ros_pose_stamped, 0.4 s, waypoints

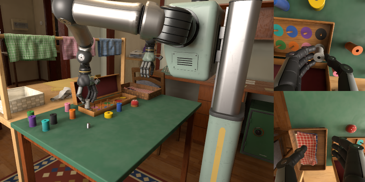R 401 -269 170, -1 1 -100, 1 100 1, 69, tips 0 -44 145, 23 43 146, 0 43 147, -23 43 146. L 557 141 64, 0 -4 -100, 8 100 -4, 25, tips 0 21 145, 23 -19 146, 0 -22 147, -23 -17 146. Base. Camera -148 809 389, 49 -83 -27, -85 -52 4
right_pose: {position: {x: 0.4008, y: -0.2686, z: 0.1704}, orientation: {x: -0.004, y: -1.000, z: -0.003, w: 0.005}}
right_gripper: {position: 0.0690}
right_thumb: {thumb_x: 0.0000, thumb_y: -0.0441, thumb_z: 0.1448}
right_index: {index_x: 0.0230, index_y: 0.0426, index_z: 0.1463}
right_middle: {middle_x: 0.0000, middle_y: 0.0426, middle_z: 0.1466}
right_ring: {ring_x: -0.0230, ring_y: 0.0426, ring_z: 0.1464}
left_pose: {position: {x: 0.5566, y: 0.1411, z: 0.0637}, orientation: {x: 0.042, y: 0.999, z: -0.018, w: 0.002}}
left_gripper: {position: 0.0249}
left_thumb: {thumb_x: 0.0000, thumb_y: 0.0210, thumb_z: 0.1455}
left_index: {index_x: 0.0230, index_y: -0.0190, index_z: 0.1464}
left_middle: {middle_x: 0.0000, middle_y: -0.0216, middle_z: 0.1472}
left_ring: {ring_x: -0.0230, ring_y: -0.0170, ring_z: 0.1465}
base: {forward: 0.0000, left: 0.0000, turn_left: 0.000}

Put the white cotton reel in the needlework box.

right_pose: {position: {x: 0.4008, y: -0.2684, z: 0.1704}, orientation: {x: -0.004, y: -1.000, z: -0.003, w: 0.005}}
right_gripper: {position: 0.0697}
right_thumb: {thumb_x: 0.0000, thumb_y: -0.0444, thumb_z: 0.1448}
right_index: {index_x: 0.0230, index_y: 0.0427, index_z: 0.1464}
right_middle: {middle_x: 0.0000, middle_y: 0.0427, middle_z: 0.1466}
right_ring: {ring_x: -0.0230, ring_y: 0.0427, ring_z: 0.1464}
left_pose: {position: {x: 0.5565, y: 0.1415, z: 0.0603}, orientation: {x: 0.042, y: 0.999, z: -0.019, w: 0.002}}
left_gripper: {position: 0.0096}
left_thumb: {thumb_x: 0.0000, thumb_y: 0.0182, thumb_z: 0.1446}
left_index: {index_x: 0.0230, index_y: -0.0187, index_z: 0.1465}
left_middle: {middle_x: 0.0000, middle_y: -0.0177, middle_z: 0.1462}
left_ring: {ring_x: -0.0230, ring_y: -0.0171, ring_z: 0.1464}
base: {forward: -0.0001, left: 0.0000, turn_left: 0.000}
